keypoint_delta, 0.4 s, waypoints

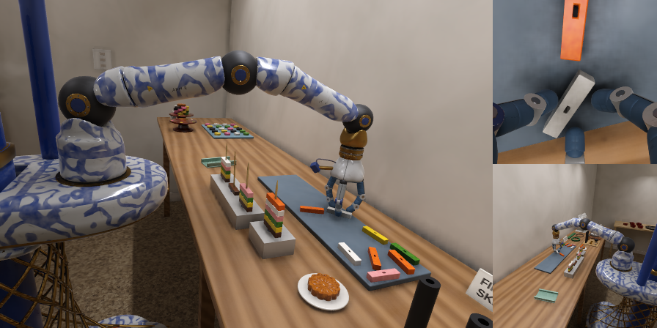R 291 351 738, 0 100 -1, 48 1 88, 34, tips 0 -25 147, 22 12 146, -21 12 147. Base. Camera 383, 2 31 95, 100 -7 0

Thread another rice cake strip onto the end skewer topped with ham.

R500502500503501505498500495t500505500i496498500m504497500 B500500500
